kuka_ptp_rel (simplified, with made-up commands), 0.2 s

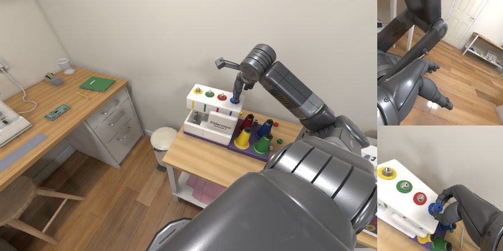R joints -11 66 31 124 42 -104 62, 335 -517 1026, 0 0 -100, 60 -80 0, 22, tips 15 29 124, 24 66 125, 6 66 125, -10 43 56, -22 41 51. L joints -2 17 -26 31 41 -94 -107, -83 334 540, -77 44 -47, 51 86 -3, 96, tips 15 12 123, 21 -106 124, 4 -106 125, -13 -107 122, -28 -104 102. Torso joints 331. Base. Head -37 49. Camera 58 -49 1419, 51 -40 -76, -61 -80 1

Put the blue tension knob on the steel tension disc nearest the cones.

R: PTP_REL {A1 -3.90, A2 -4.69, A3 9.29, A4 -2.44, A5 9.29, A6 8.82, A7 -25.57}
R: GRIP(27.5)
R: SET_thumb({thumb_x 0.1, thumb_y -3.9, thumb_z 0.1})
R: SET_index({index_x 0.2, index_y 4.5, index_z 0.2})
R: SET_middle({middle_x -0.1, middle_y 4.3, middle_z 0.3})
L: PTP_REL {A1 -0.05, A2 0.03, A3 0.01, A4 0.11, A5 0.01, A6 -0.03, A7 0.02}
